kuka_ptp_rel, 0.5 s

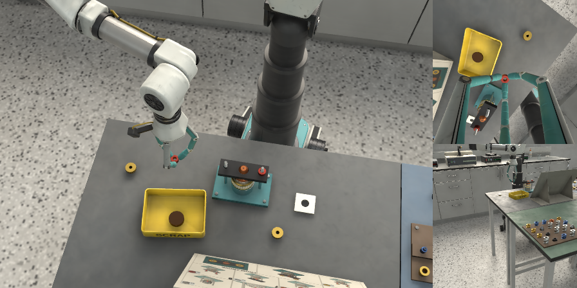R joints 65 55 -90 133 65 -85 -110, 408 -173 915, 1 1 -100, -99 -16 -1, 15, tips 0 -15 199, 13 7 199, -11 6 199. Torso joints 467. Base. Camera 937 137 2065, -46 -17 -87, -34 94 -1

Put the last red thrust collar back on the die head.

PTP_REL {A1 1.71, A2 -10.56, A3 0.95, A4 1.59, A5 2.15, A6 -5.49, A7 10.87}
GRIP(0.0)
SET_middle({middle_x -1.3, middle_y -0.3, middle_z -0.8})
